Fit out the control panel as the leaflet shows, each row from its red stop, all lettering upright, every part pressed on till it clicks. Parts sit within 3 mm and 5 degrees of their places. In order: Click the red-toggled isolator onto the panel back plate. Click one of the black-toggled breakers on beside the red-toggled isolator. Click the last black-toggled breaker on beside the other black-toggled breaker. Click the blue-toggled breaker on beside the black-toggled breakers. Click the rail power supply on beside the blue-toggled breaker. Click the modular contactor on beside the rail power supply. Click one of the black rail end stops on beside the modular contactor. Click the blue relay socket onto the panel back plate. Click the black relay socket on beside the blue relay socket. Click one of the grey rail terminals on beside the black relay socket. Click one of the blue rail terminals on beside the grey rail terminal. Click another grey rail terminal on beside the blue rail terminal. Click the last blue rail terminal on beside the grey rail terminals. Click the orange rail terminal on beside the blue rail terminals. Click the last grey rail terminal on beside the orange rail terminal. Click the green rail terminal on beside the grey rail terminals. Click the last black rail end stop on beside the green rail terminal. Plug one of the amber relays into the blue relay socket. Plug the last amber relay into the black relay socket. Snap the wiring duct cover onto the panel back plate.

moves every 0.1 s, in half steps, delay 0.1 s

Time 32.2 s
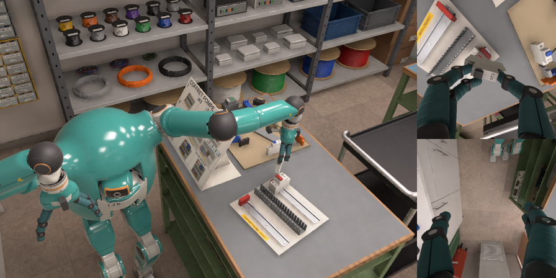C542 R417708396500600500583500556126t500425646i512574647m488574647e351686394 L581759513499600501525500597031t500525645i512470647m488485644e517692475

L531566446498556501500
L516586472497530499500e520534496
L505578490e515530495
L501558497499502498500e508526493
L500534500e503512497
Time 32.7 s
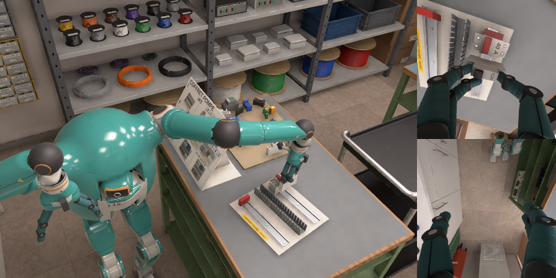C542 R417708396500600500583500556126t500425646i512574647m488574647e351686394 L588775500499600501564500576031t500525645i512470647m488485644e521699473

L498520501e504508499
L498510501
L500508500
L500504500
hold
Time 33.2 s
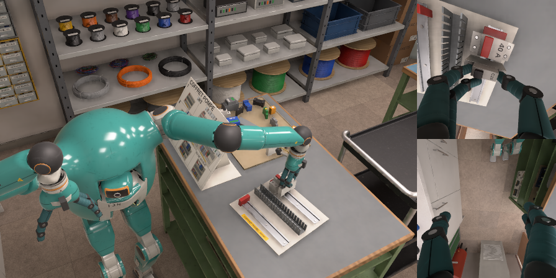C542 R417708396501600500583500556126t500425646i512574647m488574647e351686394 L588781500500600501565500576031t500525645i512470647m488485644e521702473

hold
L497502505501500502500
L495504510
L494508513499500503500
L494510513499500503500
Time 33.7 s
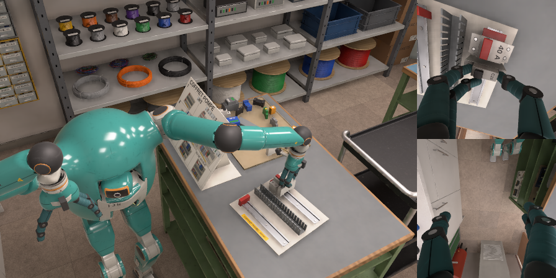C542 R417708396501600500583500556126t500425646i512574647m488574647e351686394 L587782502499600501565500576031t500525645i512470647m488485644e522702473

L496512508
L499512503
L498514501
L499514503
L500514500
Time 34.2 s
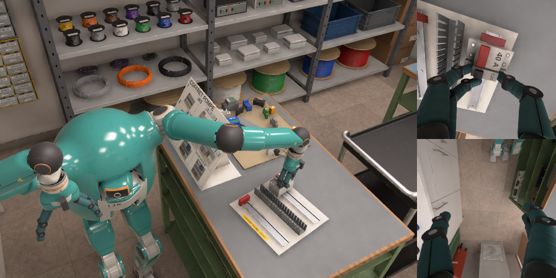C542 R417708396501600500583500556126t500425646i512574647m488574647e351686394 L586785503497600500565501576031t500525645i512470647m488485644e523703473

L500518500
L500518500
L500518500t500487496i500518496m500501500
hold
hold
L498508501
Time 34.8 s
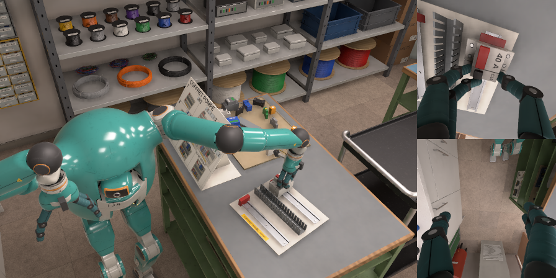C542 R417708396501600500583500556126t500425646i512574647m488574647e351686394 L586786503498600500565501576030t500524645i512469647m488485644e523704473

L497500499
L499494498
L499492498
L499492498
hold
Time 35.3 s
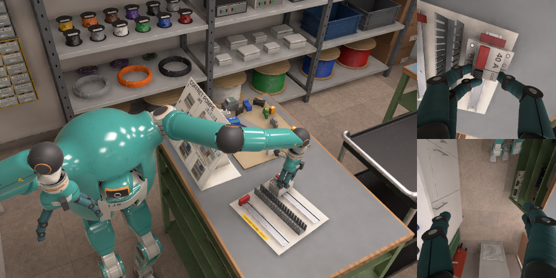C542 R417708396501600500583500556126t500425646i512574647m488574647e351686394 L586786503497600500565502576031t500525645i512469647m488485644e523704473

hold
L500496500t500493498i500509498
L500498500t500499500i500500499
Lt500502500i500498500m500498500
L500496500t500503500i500498500m500497500
L498486501t500504499i500497500m500495500
L496476506500496500500t500500499i500501500m500499500
L485460530500480500500t500508500i500493500m500486502
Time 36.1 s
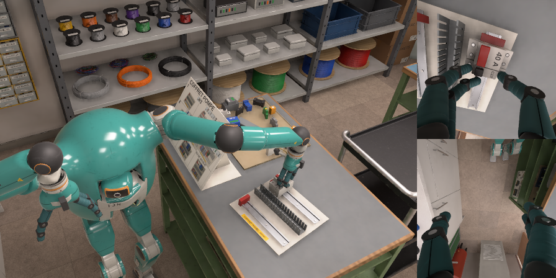C542 R417708396501600500583500556126t500425646i512574647m488574647e351686394 L586783503498600500564501577038t500529645i512466648m488482644e522703473

L469448559500460500500t500508500i500495499m500484502
L452460590501440502500t500508501i500497499m500485502e495464516
L441480610501426502500m500491501
L438494619502420499500i500501500m500495501
L440498619502420499500t500501500i500501500
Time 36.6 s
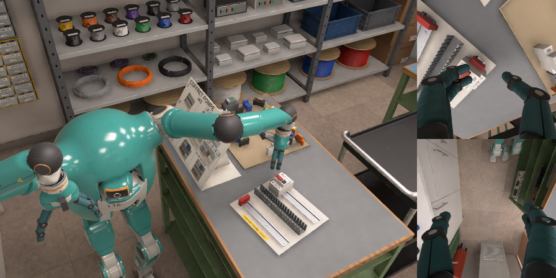C542 R417708396501600500583500556126t500425646i512574647m488574647e351687394 L574774525498600499519501598056t500537646i512463647m488466646e521695477

L438502619503420501500
L438502619501418502500e537502547
L438502617500418500500e540502558
L438502619503420501500e542510562
L438502619503420501500e545516572
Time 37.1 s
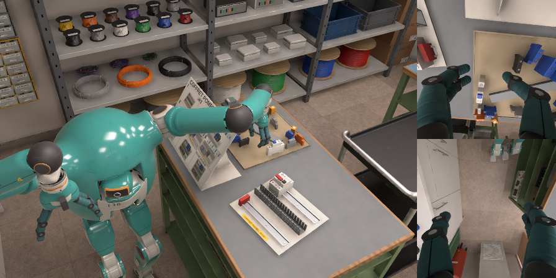C542 R417708396501600499583500556126t500425646i512574647m488574647e351686394 L557774557500600499445501583057t500538646i512463647m488464647e530695488

L438502617503420501500e542516583
L438500617503420501500e538516591
L438502619503420501500
L438500619502420499500
L438502617500420500500
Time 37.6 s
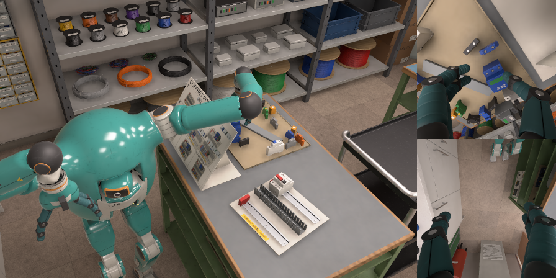C542 R417708396501600500583500556126t500425646i512574647m488574647e351686394 L540774589500600501402500522057t500538646i512463647m488464647e541700512

L442502612501424502500
L447502602501430502500
L457506580502444499500
L469508559502460499500
L484508535503476501500
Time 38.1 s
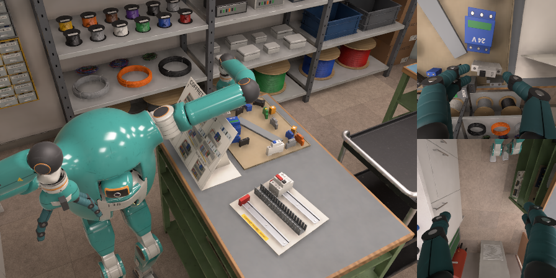C542 R417708396501600500583500556126t500425646i512574647m488574647e351686394 L525775615499600500408499460057t500538646i512463647m488464647e542705541

L492508515500488500500
L497508503
L500508500
hold
L500502500
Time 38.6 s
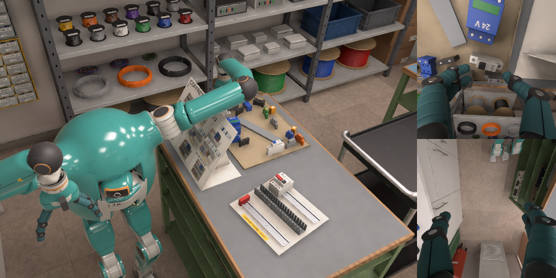C542 R417708396501600500583500556126t500425646i512574647m488574647e351686394 L523777619499600500412499452057t500538646i512463647m488464647e541706547

hold
hold
L500508500
L500518500
L500528500
L500532500
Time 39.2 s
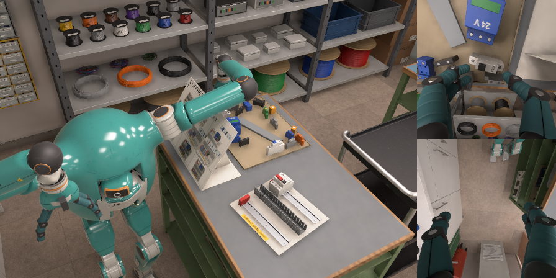C542 R417708396501600500583500556126t500425646i512574647m488574647e351686394 L523779619499600501412499452057t500538646i512463647m488464647e541706547

L500528500
L500524500t500496500i500504500m500504500
L500516500t500488500i500512500m500512500
L500508500t500488500i500512500m500512500
Lt500498500i500502500m500502500
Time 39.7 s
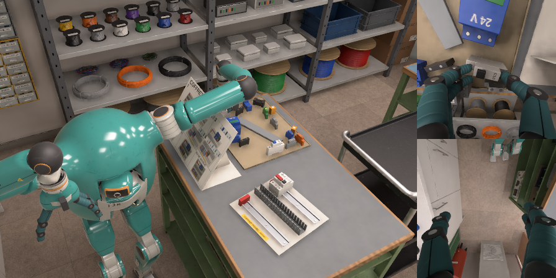C542 R417708396501600500583500556126t500425646i512574647m488574647e351686394 L523786619499600500412499452050t500534646i512467647m488467647e540707549

Lt500494498i500504499m500504499
Lt500489497i500509498m500506498
Lt500485496i500512497m500510497
Li500513497
Lt500486496i500516496m500507498
Li500517496
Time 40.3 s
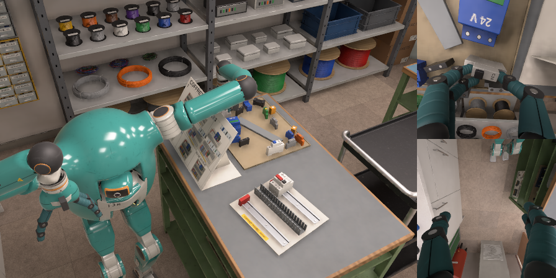C542 R417708396501600500583500556126t500425646i512574647m488574647e351686394 L523787619499600500412499452033t500526645i512470647m488481644e540707549

Li500518496
Lm500502500
L500490500
L501476497
L504446492500504500500
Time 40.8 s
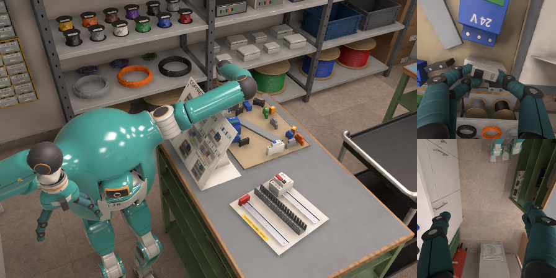C542 R417708396501600500583500556126t500425646i512574647m488574647e351686394 L523786619499600500412500452031t500525645i512470647m488485643e540707549

L508420485500510500500
L522412459500528500500
L536418431500546500500
L549442406500558500500
L555468393500568500500
